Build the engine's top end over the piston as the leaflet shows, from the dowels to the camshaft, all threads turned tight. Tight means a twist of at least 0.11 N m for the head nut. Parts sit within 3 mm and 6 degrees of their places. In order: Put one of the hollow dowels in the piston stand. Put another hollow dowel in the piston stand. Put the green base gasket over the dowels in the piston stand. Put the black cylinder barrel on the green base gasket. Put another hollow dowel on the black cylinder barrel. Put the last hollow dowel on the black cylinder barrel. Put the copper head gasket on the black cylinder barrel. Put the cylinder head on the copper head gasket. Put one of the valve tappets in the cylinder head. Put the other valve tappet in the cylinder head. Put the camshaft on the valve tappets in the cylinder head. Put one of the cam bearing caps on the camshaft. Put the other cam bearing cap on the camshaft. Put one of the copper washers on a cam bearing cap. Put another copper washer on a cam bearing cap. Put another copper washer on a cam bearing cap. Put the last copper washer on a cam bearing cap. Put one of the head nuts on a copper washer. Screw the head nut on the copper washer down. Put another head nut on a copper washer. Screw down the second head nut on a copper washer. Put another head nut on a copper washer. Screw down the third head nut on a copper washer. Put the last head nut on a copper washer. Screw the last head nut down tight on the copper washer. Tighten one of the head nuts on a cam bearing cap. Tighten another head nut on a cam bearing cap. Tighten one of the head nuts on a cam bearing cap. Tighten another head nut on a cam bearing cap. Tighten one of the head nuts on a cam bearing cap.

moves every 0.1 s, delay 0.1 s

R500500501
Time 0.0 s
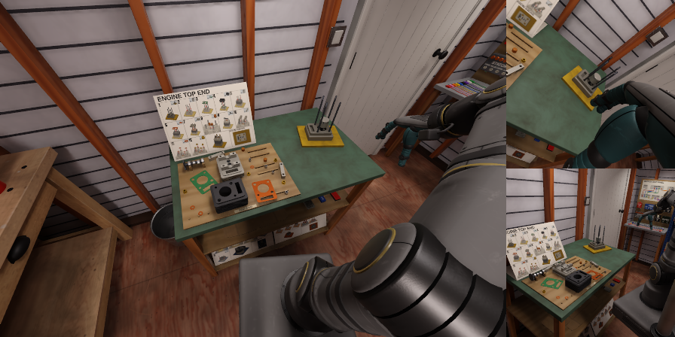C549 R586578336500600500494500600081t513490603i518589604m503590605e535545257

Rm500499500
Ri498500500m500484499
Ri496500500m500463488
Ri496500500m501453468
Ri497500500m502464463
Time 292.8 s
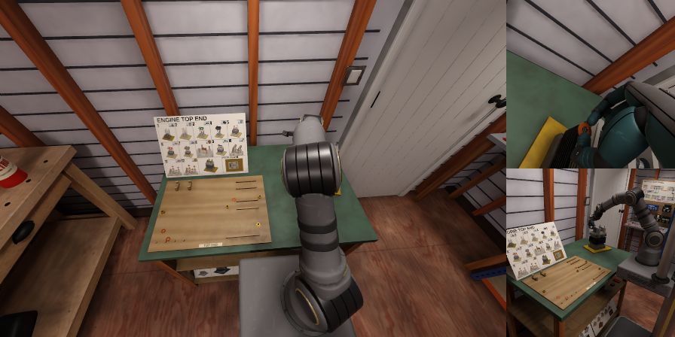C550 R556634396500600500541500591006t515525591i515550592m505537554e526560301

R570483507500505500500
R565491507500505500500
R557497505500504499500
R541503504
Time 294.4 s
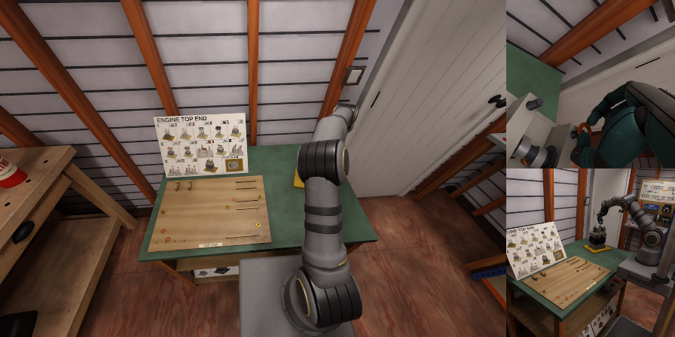C550 R591631399518598489548500588006t515525591i515550592m505537554e534570313

hold
R501501500
R501501499
R502501499
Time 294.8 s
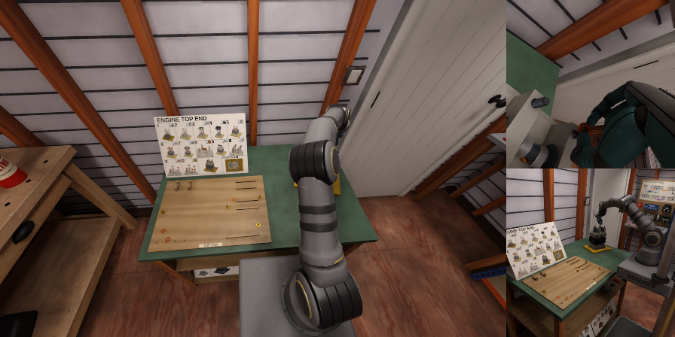C550 R591632400524596486548500588006t515525591i515550592m505537554e531572314

R502500499501500501500
R503500499501500502500
R503500499503500506500
R502501499505500509500
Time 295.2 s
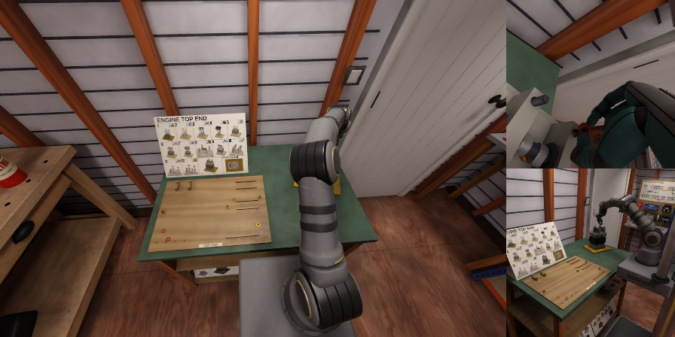C550 R591632399523596487548500588006t515525591i515550592m505537554e532571314

R502501499507500512500
R501502499507500513500
R501502500507500513500
R501502500506500512500
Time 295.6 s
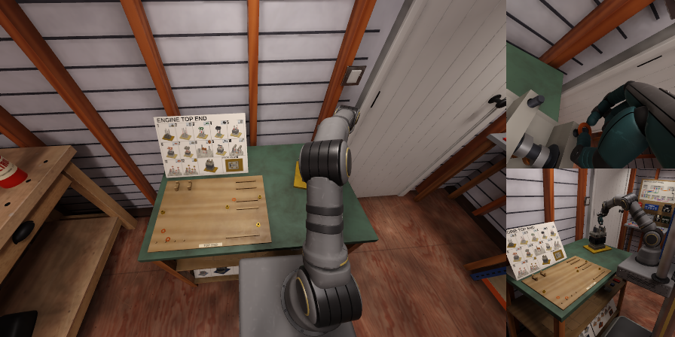C550 R592633399511599493548500588006t515525591i515550592m505537554e537569312

R500501500505500509500
R500500500
hold
hold
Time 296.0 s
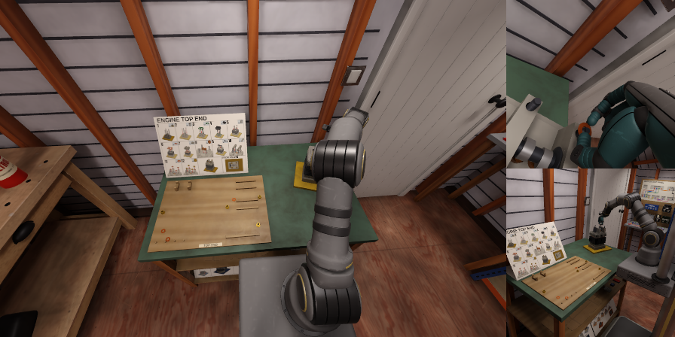C550 R591633399500600500548500588006t515525591i515550592m505537554e541567310

R500504500
R500507500
R500507500
hold
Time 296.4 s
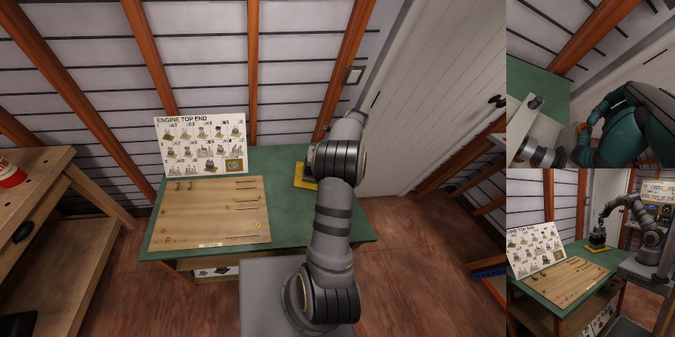C550 R591635399500600500548500588006t515525591i515550592m505537554e541567311

hold
hold
Ri500497499
Rt500501500i500499500
Rt500499500i500501500
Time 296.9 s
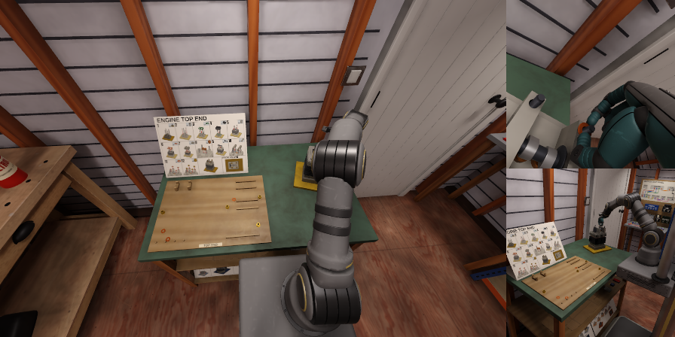C550 R591635399500600500548500588006t515525591i515550592m505537554e541567311

Rt500498500
Rt500497500i500503500
Rt499495501i499507500m500499503
Rt499497500m500500505
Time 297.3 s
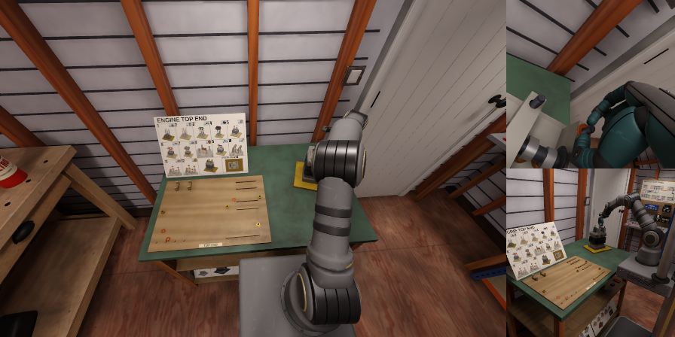C550 R591635399500600500548500588008t515523591i515551592m505537554e541567311

Rm500499506
R500499500m500500505
R500495500
R500490500
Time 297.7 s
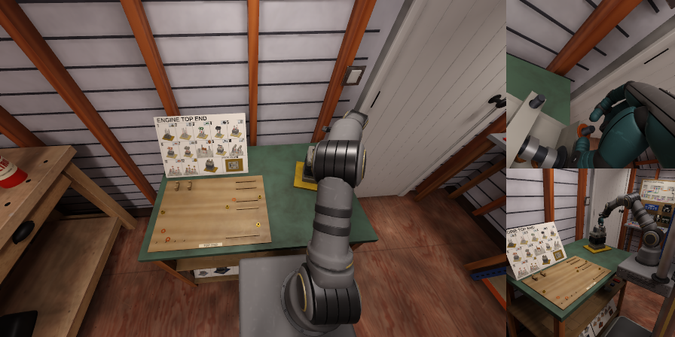C550 R591635399500600500548500588014t514521591i514557592m505536560e541567311

R500484500m500500501
R500480500
R500479500
R501480501
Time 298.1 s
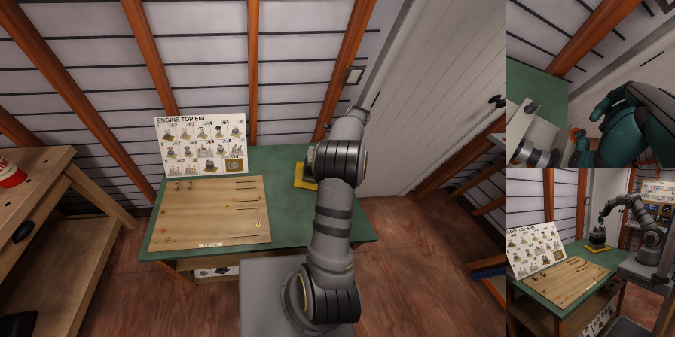C550 R591631399500600500548500588014t514521591i514558592m505537562e541566310

R501486500
R501493500
R500498500
hold
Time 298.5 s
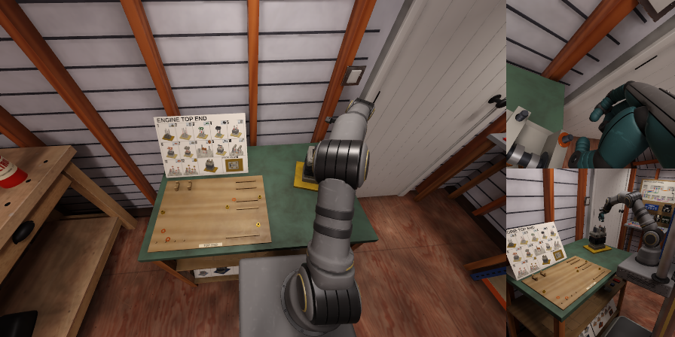C550 R591625399500600500548500588014t514521591i514558592m505536562e541566309

hold
R491501496500499500500t500498500i499502500
R480503491500497500500
R466504484500495500500t500499500i500502500
R456506478500494500500
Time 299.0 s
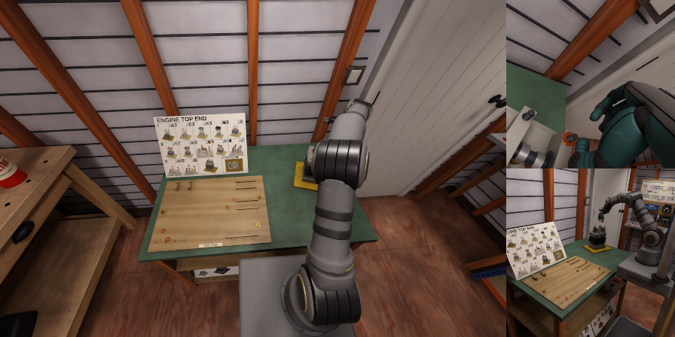C550 R588626398500600500547500588016t514519590i514559592m505536562e540564307

R446509473499493500500
R439512470499492500500
R435516469499491500500
R434518469500490500500
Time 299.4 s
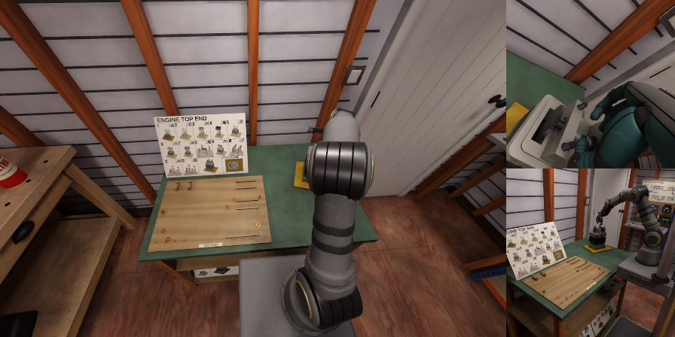C550 R571629390500600500540500592016t514519590i514560592m505537562e533557297

R435519469500490500500e486489469
R435520469499490500500
R435520468499491500500
R434520468499491501500
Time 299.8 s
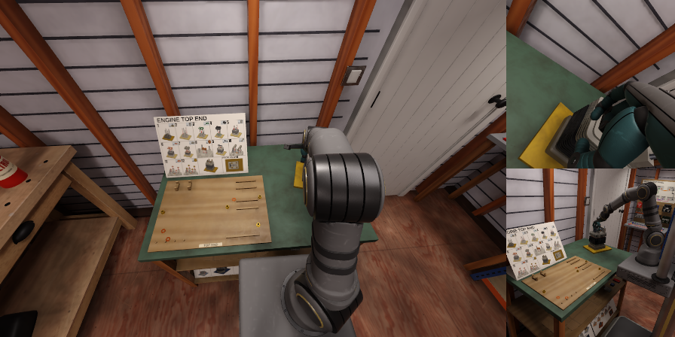C550 R548635379501600500529500596016t514519590i514560592m505537562e528552285

R434520468499491501500
R434520469499490501500
R434520469500490500500
R434519469500490500500
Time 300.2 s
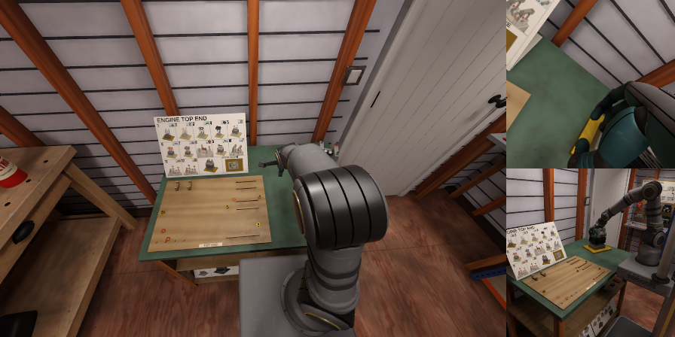C550 R525642368500600500518500598016t514519590i514560592m505537562e524551278

R434519468500491500500
R434519468500491500500
R435519468500491500500
R435519469499490500500
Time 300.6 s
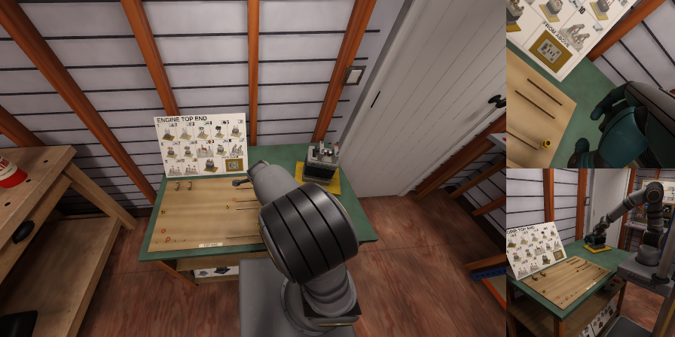C550 R502649357501600500507500600016t514519590i514560592m505537562e513553271

R435519469499490501500
R435520469499490501500
R436520469500491501500
R436520469500491500500
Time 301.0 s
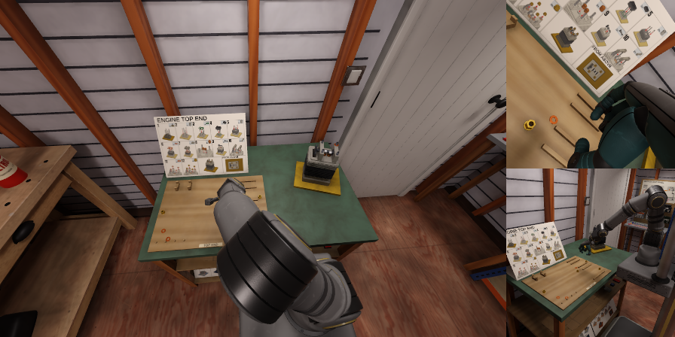C550 R479656346501600500495500600016t514519590i514560592m505537562e503558264

R436519469500491501500
R435519469500490501500
R436519469500490501500
R436519469500491500500
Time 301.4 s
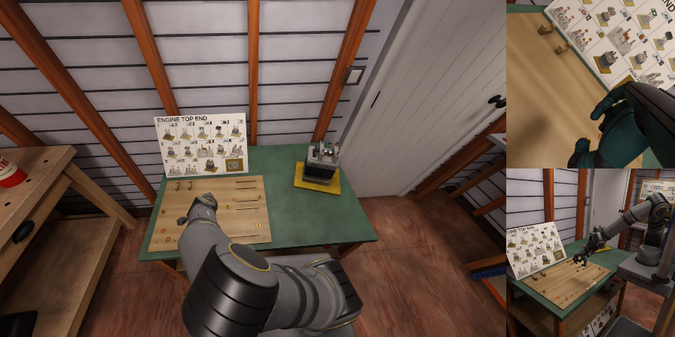C550 R456663335501600500484500599016t514519590i514560592m505537562e493566258

R437519469499491500500
R439519470499491500500
R446517474500492501500
R456514479500493501500
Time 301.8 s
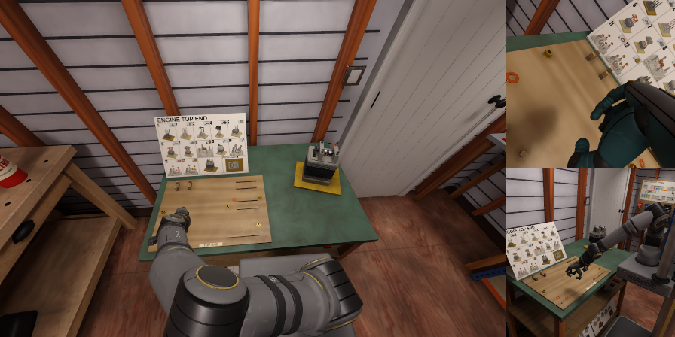C550 R433670324502600500474501596016t514519590i514560592m505537562e485575255

R472514487
R486515494
R496512499
hold
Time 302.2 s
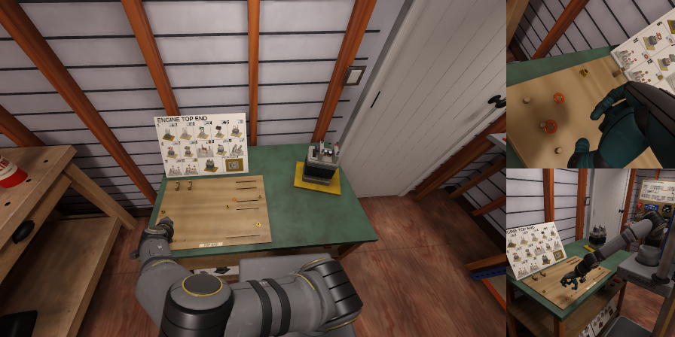C550 R421676318501600500468501595016t514519590i514560592m505537562e481583254

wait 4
R501499501
hold
hold
R496504500
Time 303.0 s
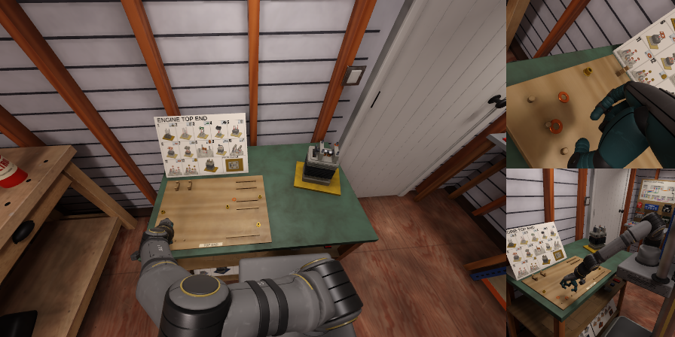C550 R421677318501600500468500595016t514519590i514560592m505537562e480584254

R492510498500499501500
R488515497
R488516496
R491515498
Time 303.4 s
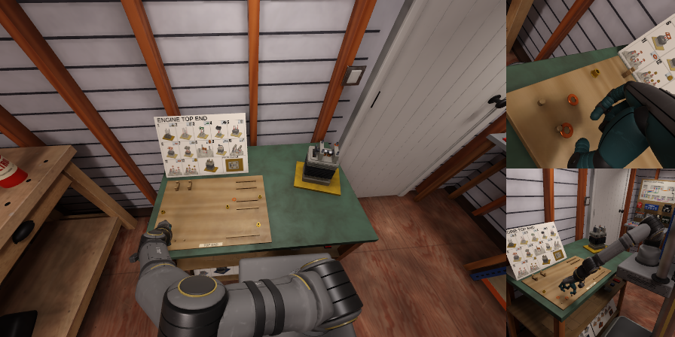C550 R418681317500600500467500594016t514519590i514560592m505537562e479587254

R496513499
R499511501
R501508501
hold
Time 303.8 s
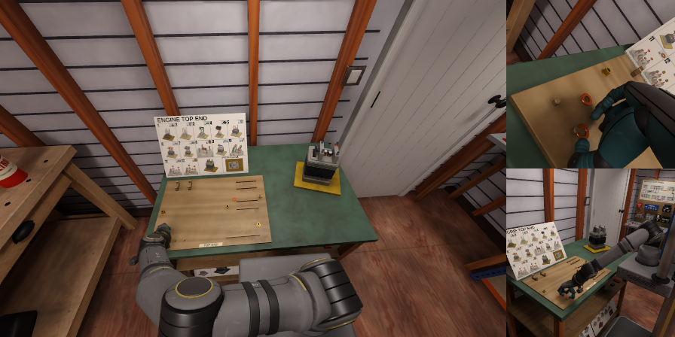C550 R416686317500600500467500594016t514519590i514560592m505537562e477591254

R501501500
R501500500
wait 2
R501500501
hold
R501501501t501505500i501495500
hold
Ri500495500
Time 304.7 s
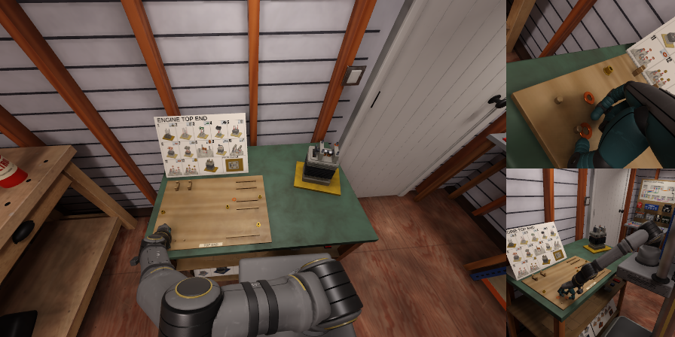C550 R416687317500600500467500594015t514520591i514559592m505537562e477592254

Ri500495500
Rt500501500i500495500
Rt500502500i500496500
Rt500503500i500496501
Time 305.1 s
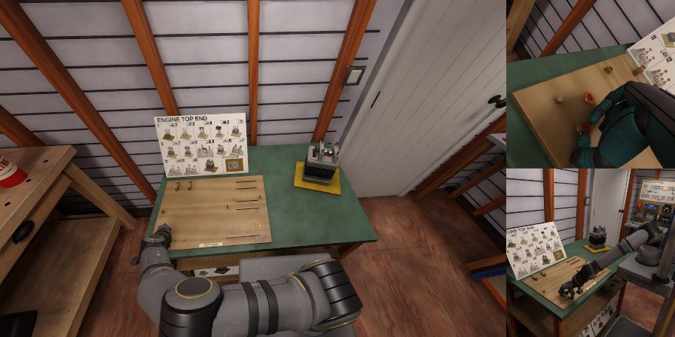C550 R416687317500600500467500594008t515524591i515552591m505536562e477592254

Rt500503500i500496501
Rt500499500i500499500
Rt500502498i500498498m500500498
R501502500t500503498i500497498m500500497
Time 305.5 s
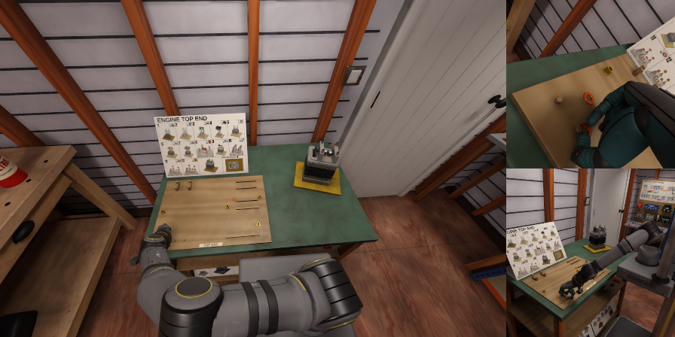C550 R416687317500600500467500594006t515525591i515550592m505536562e477592254

Rt501504498i501496498
Rm500500497
hold
Rt500504499m500500497
hold
R501498501
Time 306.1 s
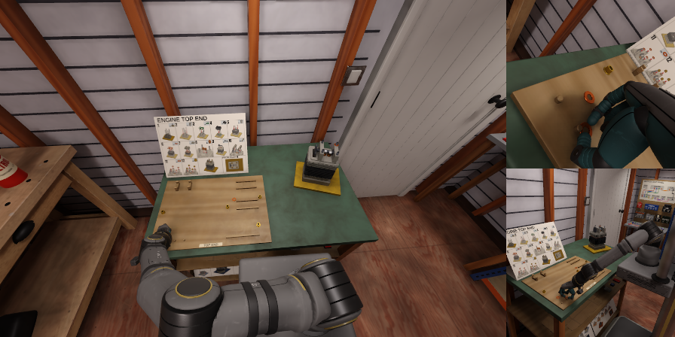C550 R416687317500600500467500594006t515525590i515550591m505537557e476592254

R501494500m500500498
R500491500
R500488500
R504486502
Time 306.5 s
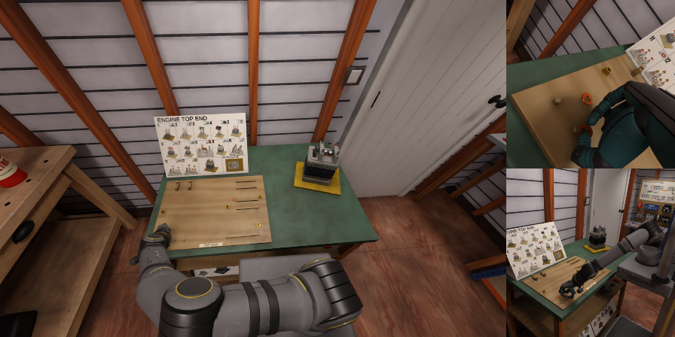C550 R414684315500600500466500594006t514525591i515550591m505537555e476591252

R510483506500501500500
R521482512500502500500
R535481520500504500500
R549480527500505500500
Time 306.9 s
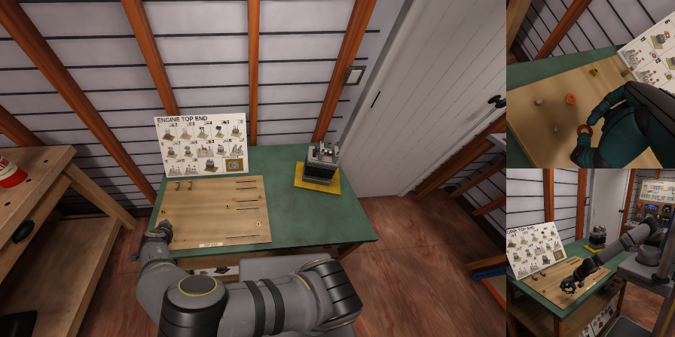C550 R420679319500600500468500595006t514525591i515550591m505537555e479587254

R560478533500506500500
R565477535499507500500
R568477537500507500500
R568477537500507500500
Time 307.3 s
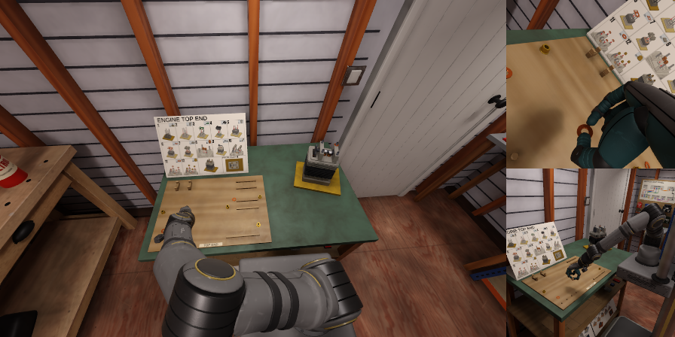C550 R440672330500600500475500597006t514525591i515550591m505537555e485575257

R568477537500507499500
R568477537500508499500
R568477537500508499500
R568477537500507500500
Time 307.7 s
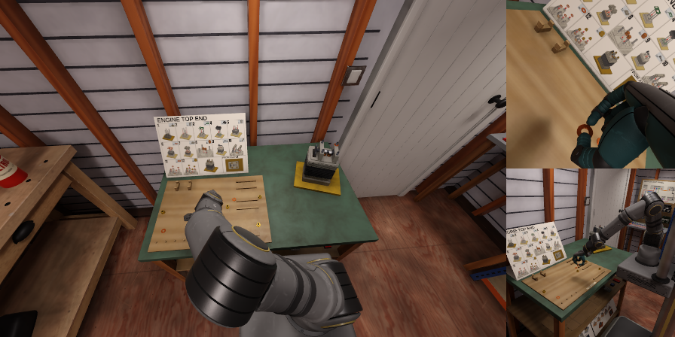C550 R464664343500600500484500599006t514525591i515550591m505537555e494565264

R568476536499507500500
R568476537500507500500
R568477537500507500500
R568477537500507500500
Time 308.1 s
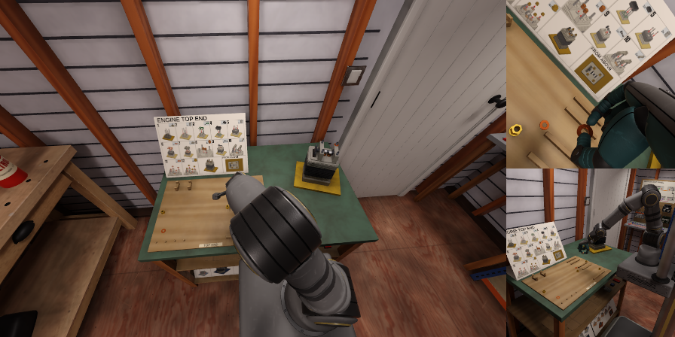C550 R487656355499600500492500600006t514525591i515550591m505537555e507556273

R568477537500507499500
R568476537500507499500
R568476537500507499500
R569476537500508500500
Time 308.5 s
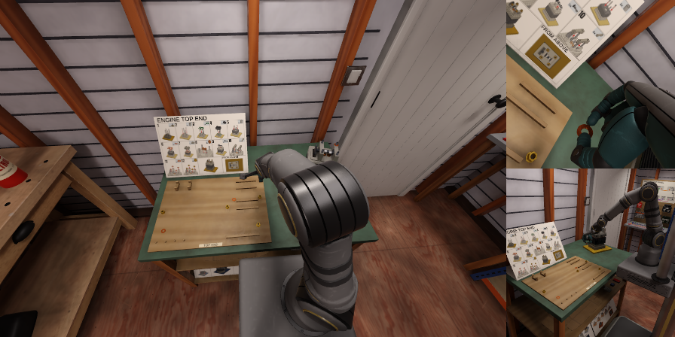C550 R511648368500600499500501600006t514525591i515550591m505537555e521552280

R570476537500508500500
R570477537501508500500
R570477537501507500500
R569477537500507500500
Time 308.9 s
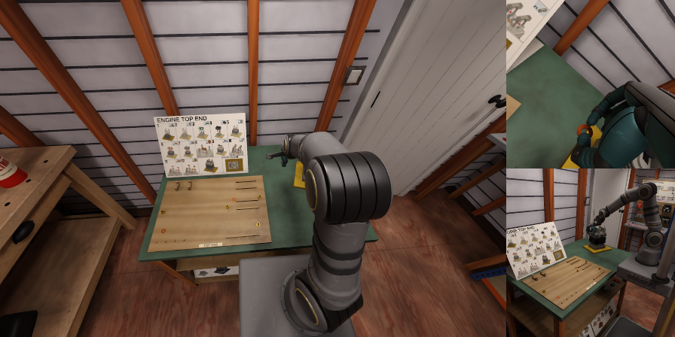C550 R534639381500600500510500600006t514525591i515550591m505537555e530552286

R569477537500507500500
R568477536500507500500
R566478535501507500500
R560481532501506500500t501505498i500497499m500501499
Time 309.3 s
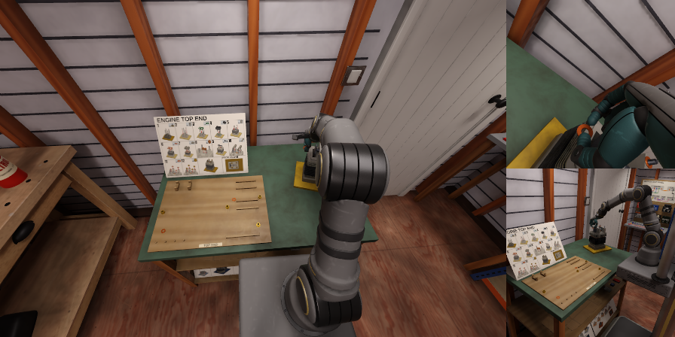C550 R558631393499600499518501598006t514525591i515550591m505537555e537556295

R552487527501506499500
R538496520500504499500
R523506512
R510510506
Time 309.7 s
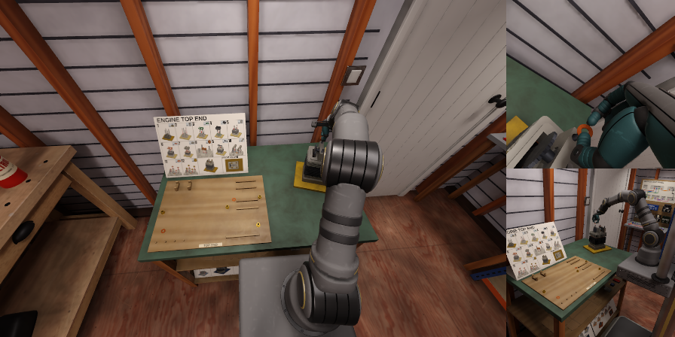C550 R575628402500600499524501597006t515525591i515550592m505538554e543562305

hold
R501503500
hold
hold
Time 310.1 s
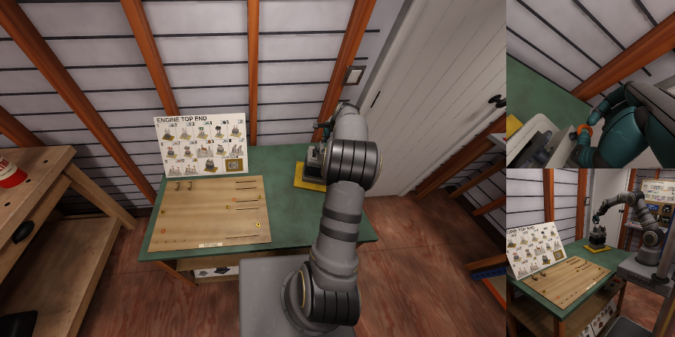C550 R577630403500600499524501597006t515526591i515550592m505538554e544564307

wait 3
R500500500
hold
hold
R498502501499500496500
R497503501498500491500
R496505501497500485500
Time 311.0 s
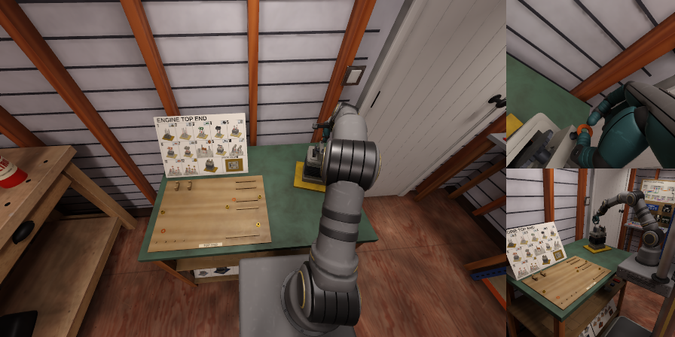C550 R576630403502600499524501597006t515526591i515550592m505538554e544564307

R497505501496500482500
R498504501497500486500
R499503501
hold
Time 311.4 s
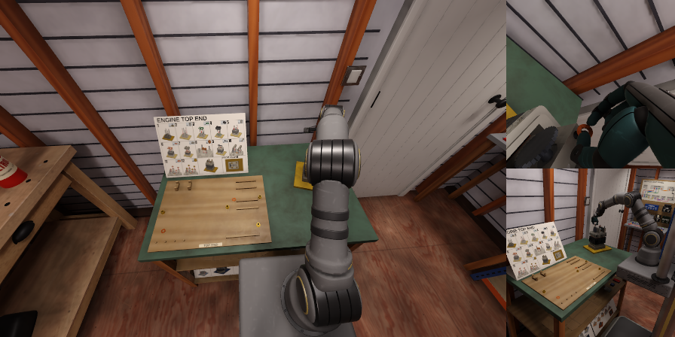C550 R576632403520598495524500597006t515525591i515550592m505538554e537565308

R501501500
R502501500
R502501500
R502501500500500501500
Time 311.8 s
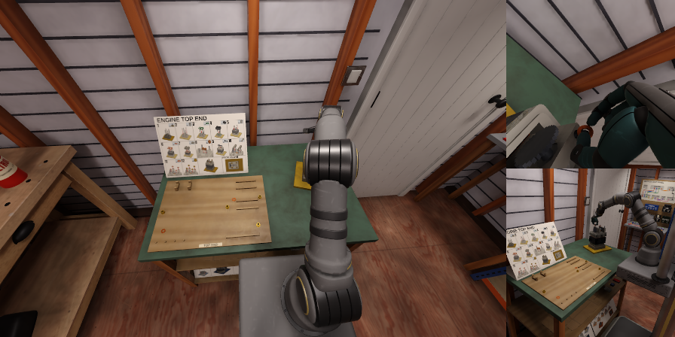C550 R576632403521598495524500597006t515525591i515550592m505538554e536565309

R503501500501500503500
R503501500502500507500
R503501500502500510500
R502502500503500513500
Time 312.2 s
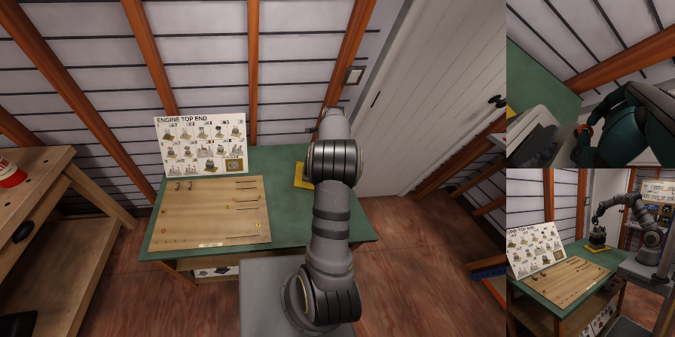C550 R577633403516599496524500597006t515525591i515550592m505538554e538565308

R501502500503500514500
R501502500504500514500
R501501500503500513500
R500500500502500509500
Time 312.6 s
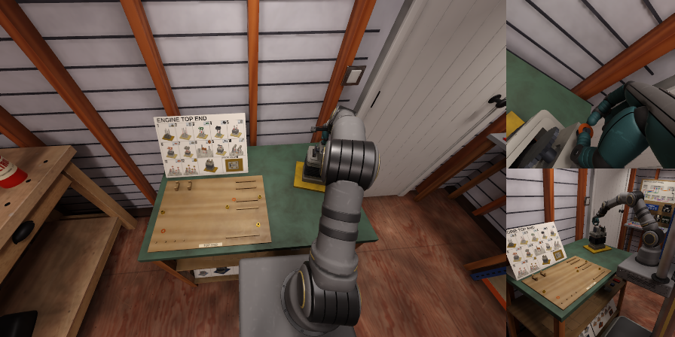C550 R576633403500600500524500597006t515525591i515550592m505538554e544564307

R500500501501500505500
hold
hold
hold
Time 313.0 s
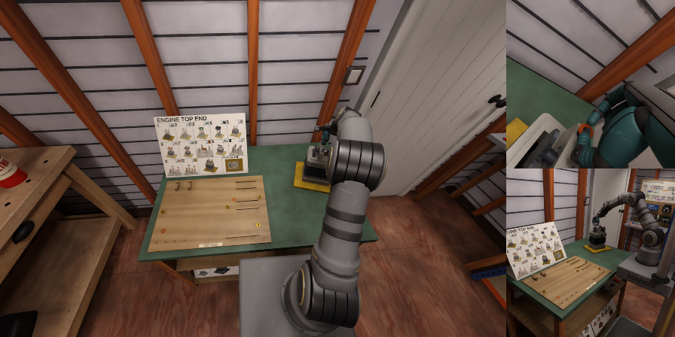C550 R576633403494600501524500597006t515525591i515550592m505538554e547565307

R500504500
R500507500
R500508500
hold
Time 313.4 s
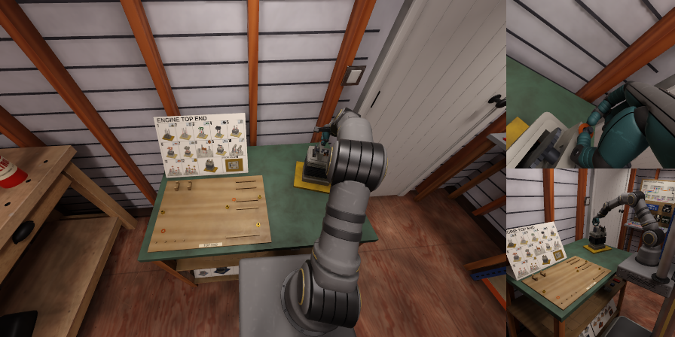C550 R576635403494600501524500597006t515525591i515550592m505538554e547565307

hold
hold
Rt500503499
Rt500501500i500499500
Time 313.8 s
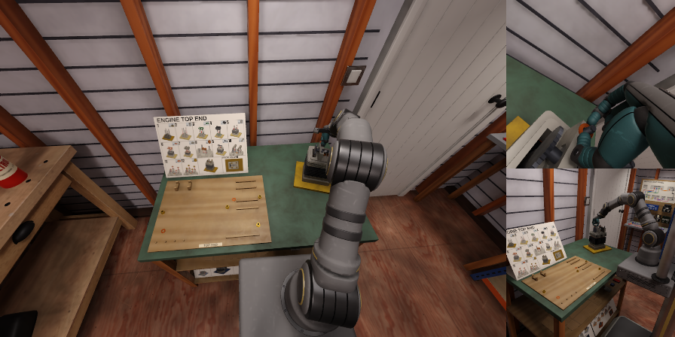C550 R576636403494600501524500597006t515525591i515550592m505538554e547565307

Rt500499500i500501500
Rt500498500i500502500
Rt500497500i500503500
Rt499495500i499507500m500499503
